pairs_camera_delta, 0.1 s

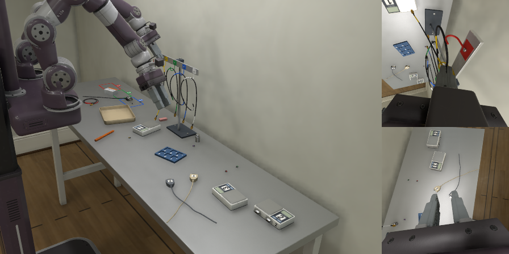R -98 -81 1353, 44 90 6, -57 33 -75, 27. L -142 -322 1753, 54 81 23, 73 -58 35, 1. Base. Camera 819, 3 -90 -43

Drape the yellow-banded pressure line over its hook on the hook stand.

R: position x=+0 y=+0 z=+0 | L: position x=-10 y=+10 z=+12 rotation rx=+0.0 ry=-0.1 rz=-0.1 grip=-1 | base forward=+0 left=+0 turn_left=+0.0
